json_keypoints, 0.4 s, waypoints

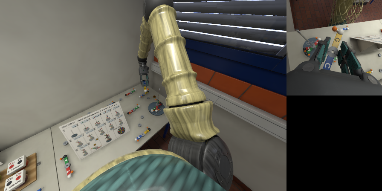R 621 -535 331, -54 34 -77, 52 85 1, 33. Base. Head -42 43. Camera 112 -56 841, 54 -49 -68, -67 -74 0
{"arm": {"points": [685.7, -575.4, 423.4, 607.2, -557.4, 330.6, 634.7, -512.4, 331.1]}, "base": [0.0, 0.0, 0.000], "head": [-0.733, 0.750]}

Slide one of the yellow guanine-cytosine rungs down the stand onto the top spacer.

{"arm": {"points": [610.7, -631.1, 449.1, 531.2, -631.7, 356.7, 542.6, -590.0, 356.8]}}
